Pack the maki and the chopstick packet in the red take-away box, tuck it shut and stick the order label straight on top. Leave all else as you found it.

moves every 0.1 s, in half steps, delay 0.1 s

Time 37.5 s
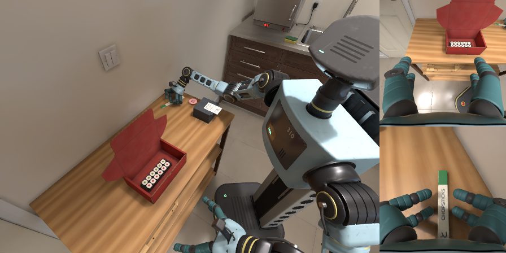C549 R468692470445572457439500579032t519476609i519524609m481524610r481476609e560651448 L507628279433560544554500584112t519566631i519434631m481434631r481566631e592652236

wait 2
Rm500500499
Rt500505500i500495501m500495500r500505500
Ri500495500m500495500
Rt500505500i500495500m500495500r500505500
Rt500505500i500495500m500495500r500505500
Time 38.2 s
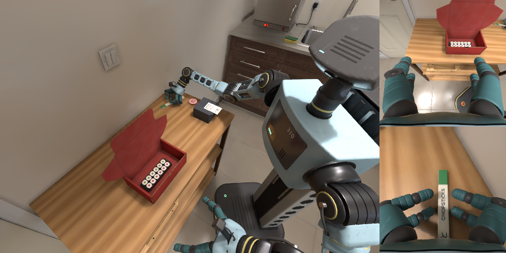C549 R468692470445572457439500579024t519480609i519520609m481520609r481479609e561651448 L507628279433560544554500584112t519566631i519434631m481434631r481566631e592652236

Rt500505500i500495500m500495500r500505500
Rt500505500i500495500m500495500r500505500
Rt500505500i500495500m500495500r500505500
Rt500505500i500495500m500501500r500499500
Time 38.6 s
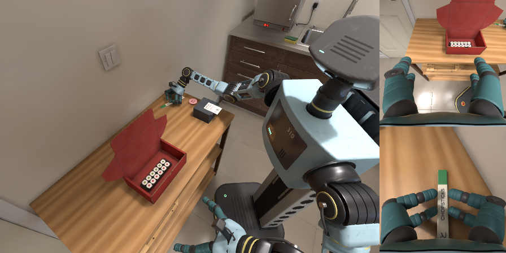C549 R468692470445572457439500579012t519486609i519514609m481516609r481484609e561651448 L507628279433560544554500584112t519566631i519434631m481434631r481566631e592652236

Rt500505500i500495500
Rt500505500i500495500m500501499
Rt500505500i500495500
Rt500504500i500495500
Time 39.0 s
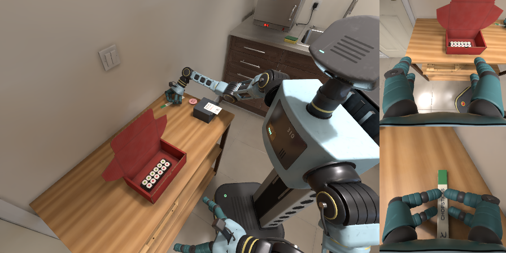C549 R468692470445572457439500579000t519492609i519509609m481517609r481483609e561651448 L507628279433560544554500584112t519566631i519434631m481434631r481566631e592652236

Rt500500499i500499499m500498499r500502499
Rt500500498i500499498m500497499r500503499
hold
Rt500502499i500498499m500497499r500504499
Ri500498499m500497499r500503499
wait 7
R500496500
R500490500
R501478499
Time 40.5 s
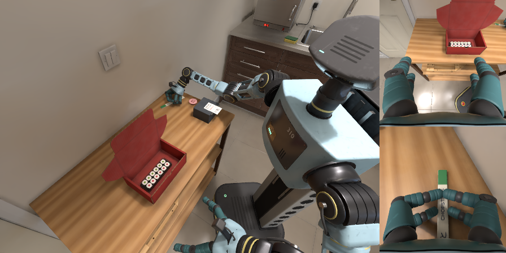C549 R468692470445572457439500579000t519494609i519507608m481516609r481484609e560651448 L507628279433560544554500584112t519566631i519434631m481434631r481566631e592652236

R504464496
R516450479501498501500
R530440456500496500500
R545436427500492500500
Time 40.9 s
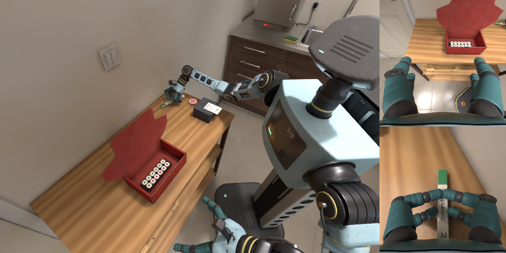C549 R469686468445572458439500579000t519494609i519507608m481516609r481484609e564653449 L507628279433560544554500584112t519566631i519434631m481434631r481566631e592652236

R557434404500490500500
R564436388499488501500
R567438380497488500500
R564444374497486500500
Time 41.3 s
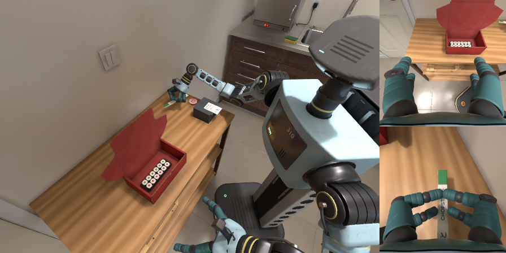C549 R478676454447572456435499576000t519494609i519507608m481516609r481484609e574659445 L507628279433560544554500584112t519566631i519434631m481434631r481566631e592652236

R560448370497486500500
R555454366497486500500
R550460363497486500500
R543464359497486500500
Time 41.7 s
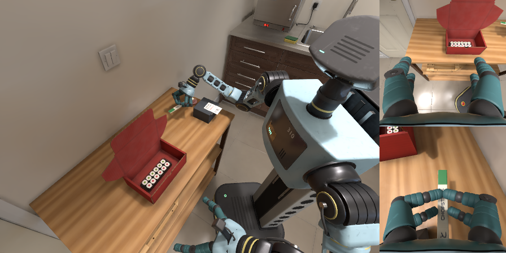C549 R487668433449572453431498572000t519494609i519507608m481516609r481484609e581663440 L507628279433560544554500584112t519566631i519434631m481434631r481566631e592651236

R536468357499486499500
R524472354499486499500e487516467
R511476353497486500500
R499480352497486500500t500501499i500499499
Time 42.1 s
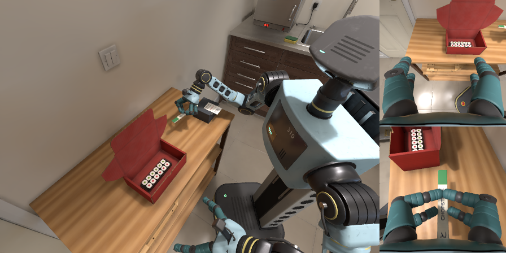C549 R492663410453573450426499567000t519494609i519507608m481516609r481484609e581666436 L507628279433560544554500584112t519566631i519434631m481434631r481566631e592651236

R486482353497488500500
R473486354497488500500
R463490356497490500500
R452496359499490501500
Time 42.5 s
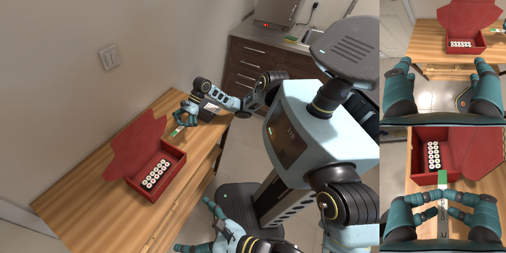C549 R489661387457572446422499562000t519494608i519507608m481516609r481484609e571667430 L507628279433560544554500584112t519566631i519434631m481434631r481566631e592651236

R442502363499492501500
R434508368499492501500
R427514373499492501500
R421520378499492501500
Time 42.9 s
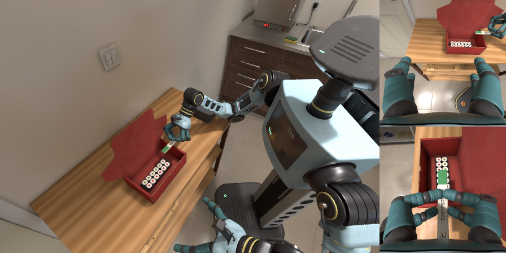C549 R479662365460573444419500558000t519494608i519507608m481516609r481484609e557665420 L507628279433560544554500584112t519566631i519434631m481434631r481566631e592651236

R418524384
R427524401500494503500
R441520424i500498499
R463512452
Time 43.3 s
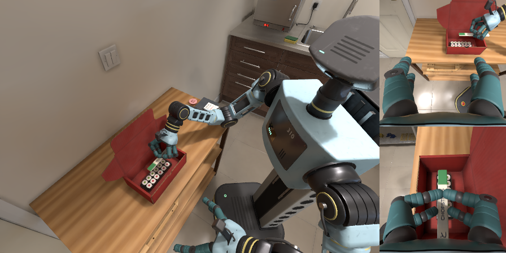C549 R466666347462573442417500555000t519494608i519507608m481516609r481484609e546661409 L507628278433560544554500584112t519566631i519434631m481434631r481566631e592652236

hold
hold
R500500500499500501500
hold
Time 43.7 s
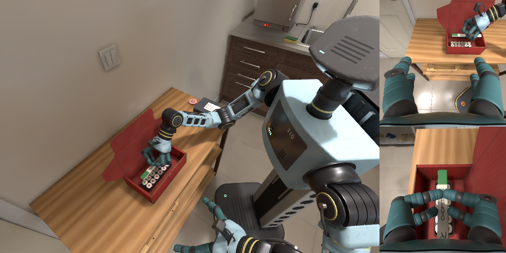C549 R463667343462572442416500555000t519494608i519507608m481516609r481484609e545660407 L507628278433560544554500584112t519566631i519434631m481434631r481566631e592652236

Ri500499499
hold
R501510501
R501534501
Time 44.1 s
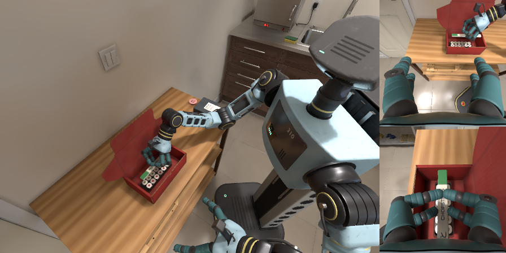C549 R463667343462572442416500555000t519494608i519507608m481516609r481484609e545660407 L507628278433560544554499584112t519566631i519434631m481434631r481566631e592652236

R501560504i500498500
R501578504i500498500
R503580503i500498499
R503566503
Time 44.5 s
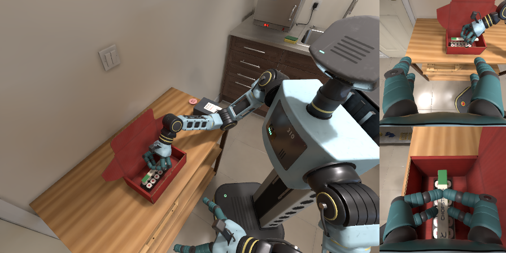C549 R463678343462572442416500555000t519494608i519507609m481516609r481484609e548663407 L507628278433560544554500584112t519566631i519434631m481434631r481566631e592652236

R503546503
hold
Ri500499499
hold
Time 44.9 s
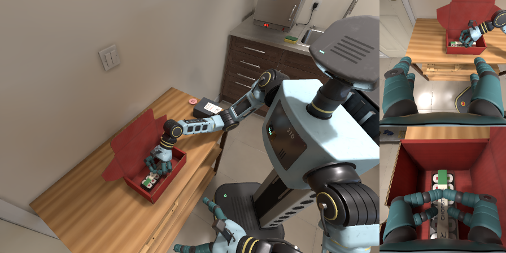C549 R463684343462572442416500555000t519494608i519507609m481516609r481484609e550664408 L507628278433560544554500584112t519566631i519434631m481434631r481566631e592652236

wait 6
Rt500499500i500499499m500498499r500502499
Rt500494500i500505500m500501499r500499499
Rt500488501i500513501m500505500r500495500
Rt500486501i500515501m500507500r500493500
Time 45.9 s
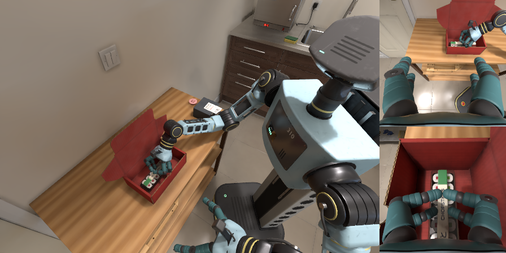C549 R463684343462572442416500555007t519488609i519512609m481517609r481482609e550664408 L507628278433560544554500584112t519566631i519434631m481434631r481566631e592652236

Rt500489500
hold
hold
Rt500499500
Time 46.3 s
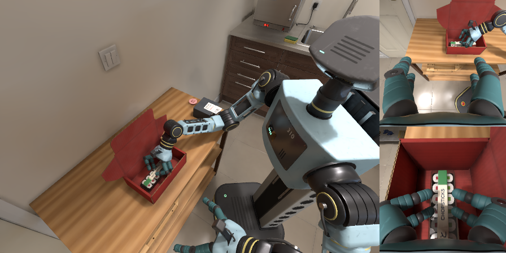C549 R463684343462572442416500555030t519477609i519523609m481523609r481477609e550664408 L507628278433560544554500584112t519566631i519434631m481434631r481566631e592652236

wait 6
R503486503
R501462504
R504432504
R511408506
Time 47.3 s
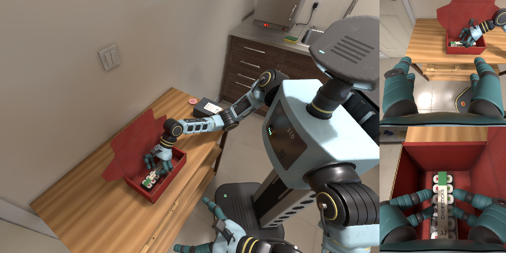C549 R463679343462572442416500555030t519477609i519523609m481523609r481477609e549663408 L507628278433560544554500584112t519566631i519434631m481434631r481566631e592652236

R531404517
R562416537
R593432557
R612444569
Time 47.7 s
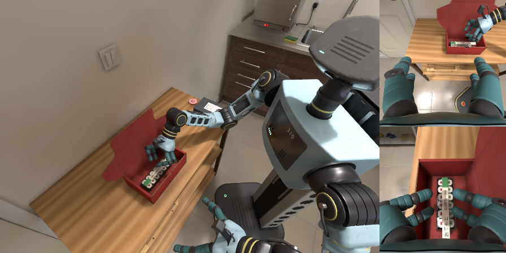C549 R470665347461572442417499555030t519477609i519523609m481523609r481477609e551663411 L507628278433560544554499584112t519566631i519434631m481434631r481566631e592652236

R613456565
R599468554
R576480537
R547490521
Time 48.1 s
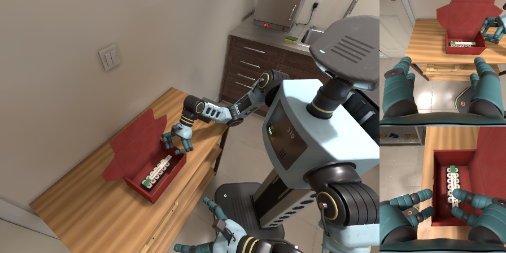C549 R487659356461571442417499555030t519477609i519523609m481523609r481477609e560667419 L507628279433560544554499584112t519566631i519434631m481434631r481566631e592652236

hold
R508500503
hold
hold
hold
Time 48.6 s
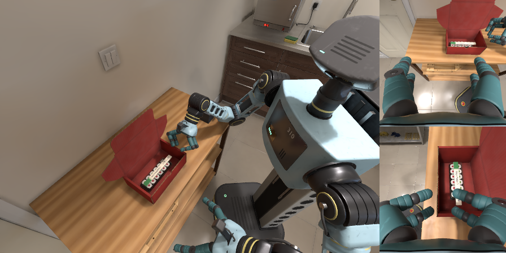C549 R489659357462572442416500555030t519477609i519523609m481523609r481477609e562667420 L507628278433560544554500584112t519566631i519434631m481434631r481566631e592652236

R501490501e500492497 L501490501e500490500
R501474501e500476497 L501474501e500474500
R501456501e500458497 L501454501e499456499
R503444503e499446499 L503442503e497444497
R503440503e499442499 L504440501e499442499
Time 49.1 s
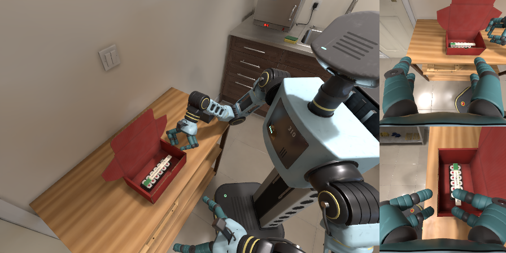C549 R489654357462572442416500555030t519477609i519523609m481523609r481477609e561662419 L507624278433560544554500584112t519566631i519434631m481434631r481566631e592646236

R503448503e501446501 L503448503e501448501
R501466501e501464501 L501466501e503466503
hold
hold
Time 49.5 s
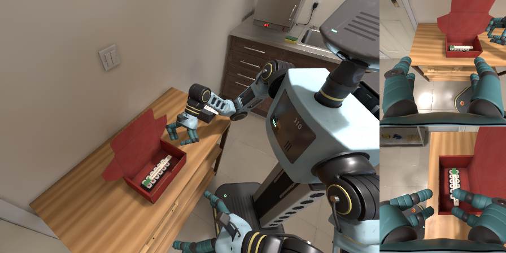C549 R489647358462572442416500555030t519477609i519523609m481523609r481477609e562655419 L507616279433560544554500584112t519566631i519434631m481434631r481566631e592639236

hold
hold
L503498503
L504496510507502499500
L504494521516506499500e497502503
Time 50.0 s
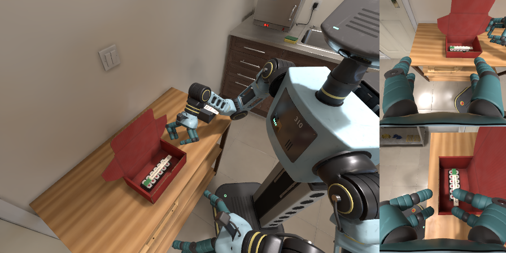C549 R489647358462572442416500555030t519477609i519523609m481523609r481477609e562655419 L507616279433560544554499584112t519566631i519434631m481434631r481566631e592639236

L504490535528510494500e496504504
L504486550540514492500e494506506
L507476561551518489500e494508508
L510464569565522486500e493510513
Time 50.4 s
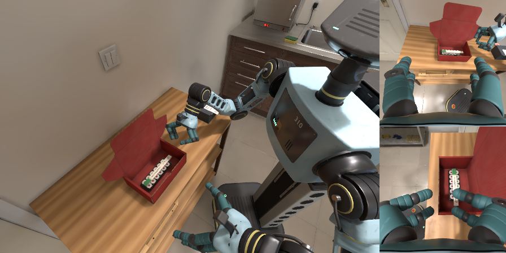C549 R489647357462572442416500555030t519477609i519523609m481523609r481477609e562655419 L507614286439553559559481578112t519566631i519434631m481434631r481566631e591640237

L514450574578526482500e491512514
L514434571592528476500e489516517
L514416562603528470500e487518518
L511398545615530462500e486520523
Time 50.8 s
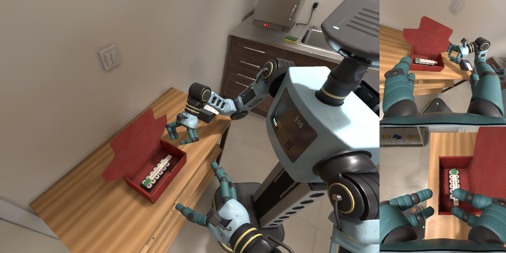C549 R489647358462572442416500555030t519477609i519523609m481523609r481477609e562655419 L510604298455526585564443551112t519566631i519434631m481434631r481566631e589642239

L503382523625530452500e484520524
L492374492634534442500e482522527
L472374458643536434500e482522530
L446388421650538424500e482524533
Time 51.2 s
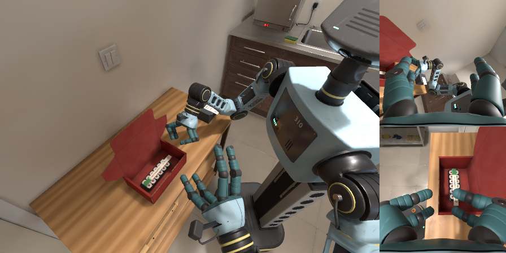C549 R489647358462572442416500555030t519477609i519523609m481523609r481477609e562655419 L509584299471472591544411487112t519566631i519434631m481434631r481566631e587645243

L417414388656542412500e479524535
L387454364659546404500e479526538
L356504353661552396500e477524540
L333560358661558390500e473522541
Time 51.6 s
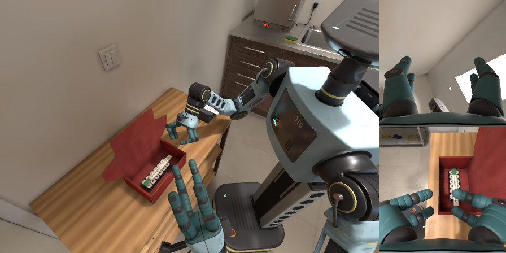C549 R489647358462572442416500555030t519477609i519523609m481523609r481477609e562655419 L493572279461425552491447416112t519566631i519434631m481434631r481566631e583648247

L315608382659560384500e467520541
L309630422647556379500e456514538
L319624469619550379500
L349602504588548381500e434488515
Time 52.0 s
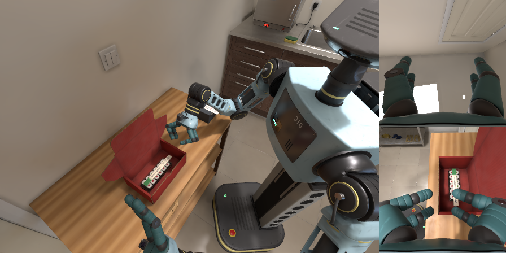C549 R489647358462572442416500555030t519477609i519523609m481523609r481477609e562655419 L462589262422438511457540419112t519566631i519434631m481434631r481566631e577650252

L385580527562550387500e431476504
L425566541550554391500e431468499
L463550557541560397500e432462494
L500538568533564402500e434458490
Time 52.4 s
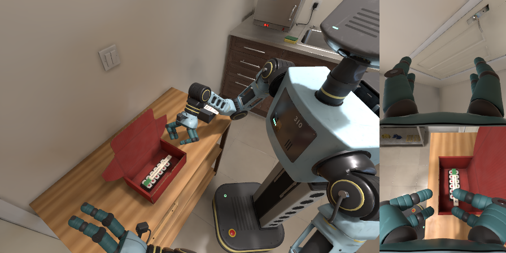C549 R489647358462572442416500555030t519477609i519523609m481523609r481477609e562655419 L445603267404487524477583450112t519566631i519434631m481434631r481566631e566646253

L535522578526568410500e436452487
L566508581518572417500e441450486
L595496575513574422500e445448487
L612494561511572421500e448448487
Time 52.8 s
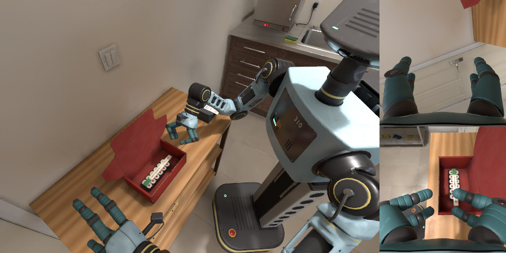C549 R489647358462572442416500555030t519477609i519523609m481523609r481477609e562655419 L453607280422525558504594465112t519566631i519434631m481434631r481566631e557639251

L607516537521556408500e455452491
L578554510533526391500e467466496
L535590487540492381500
L504612476540468384500
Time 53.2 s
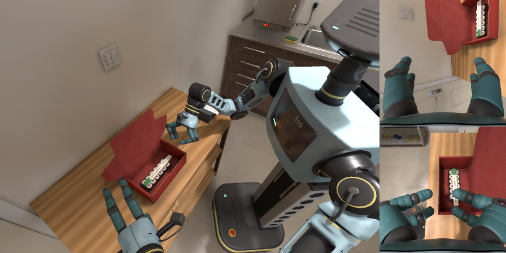C549 R489647358462572442416500555030t519477609i519523609m481523609r481477609e562655419 L467614284456546577547585476112t519566631i519434631m481434631r481566631e552634250

L490616473534454393500
L489612475527450405500
L492602477521452419500
L496588482517458432500
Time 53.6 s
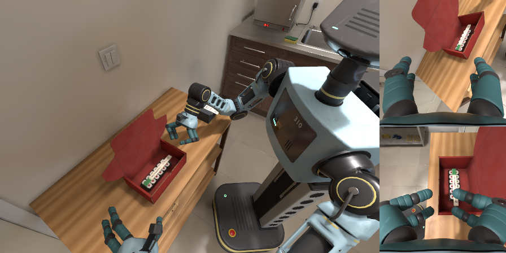C549 R489647358462572442416500555030t519477609i519523609m481523609r481477609e562655419 L465632280466555576588547506112t519566631i519434631m481434631r481566631e553635251

L499574484513464445500
L501558490510472456500
L501542493506480469500
L503524497503488480500
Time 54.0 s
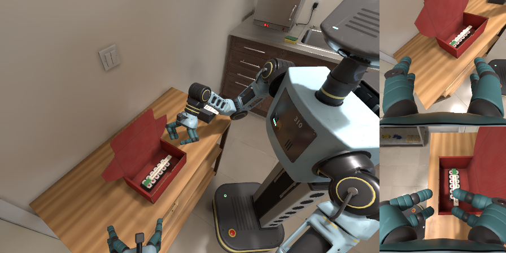C549 R489647358462572442416500555030t519477609i519523609m481523609r481477609e562655419 L465643277468559574595520524112t519566631i519434631m481434631r481566631e553636251

hold
L503502500
hold
hold
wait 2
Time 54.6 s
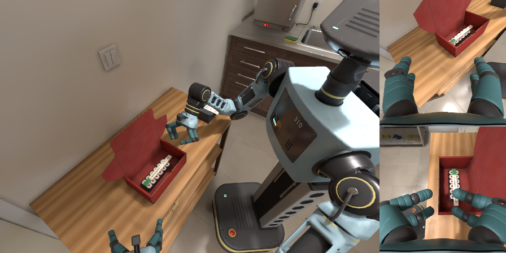C549 R489647358462572442416500555030t519477609i519523609m481523609r481477609e562655419 L465645277469560574595516527112t519566631i519434631m481434631r481566631e553636251

L503498503
hold
hold
L503498503
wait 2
B500501499
B501507491
L503498500 B503516479
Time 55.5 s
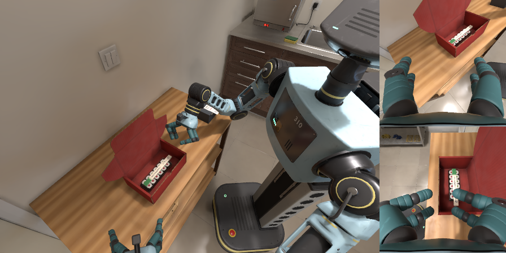C549 R489647358461572442417500555030t519477609i519523609m481523609r481477609e562655419 L465645278470560574595516526112t519566631i519434631m481434631r481566631e553636251

B505526465
B507536453
B509544442
B511551433
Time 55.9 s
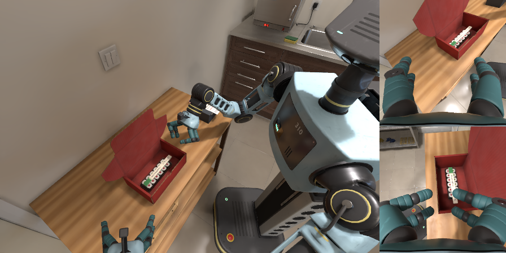C549 R490647359454572447424500565030t519477609i519523609m481523609r481477609e569655410 L455645282479560577598516514112t519566631i519434631m481434631r481566631e539636245

B512556425
B513560421
B514561419
B514560420
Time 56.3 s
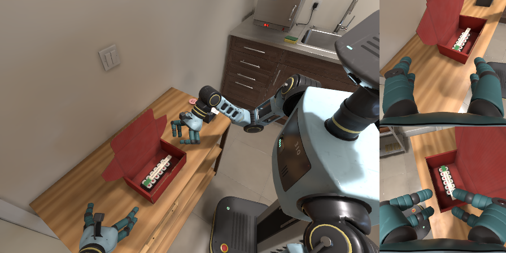C549 R490646360444572459440500580030t519477609i519523609m481523609r481477609e580655393 L440645293496560580598516492112t519566631i519434631m481434631r481566631e514636238

B513558423
L503498503 B511554428
B510548436
B508540446
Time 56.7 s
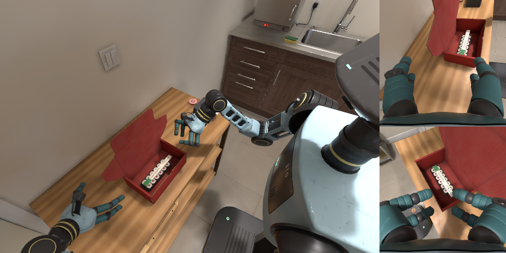C549 R491647361437572471458500591030t519477609i519523609m481523609r481477609e586655375 L428645306513560579595516472112t519566631i519434631m481434631r481566631e489636237

B507532458
B504522470
B502512484
hold
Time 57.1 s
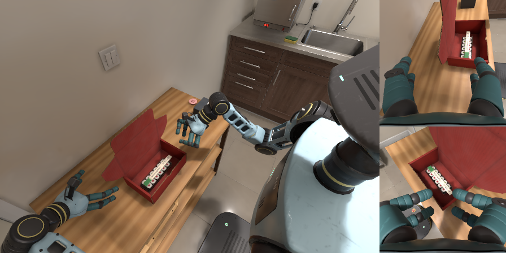C549 R492647362435572477467500594030t519477609i519523609m481523609r481477609e587655367 L423645313520560577592516463112t519566631i519434631m481434631r481566631e478636239

hold
hold
hold
hold
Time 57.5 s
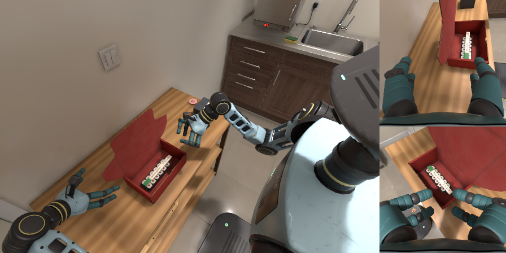C549 R492647362434572477467500594030t519477609i519523609m481523609r481477609e587655367 L424645313520560577592516463112t519566631i519434631m481434631r481566631e478636239

hold
hold
hold
Rt500500501m500500501r500500501
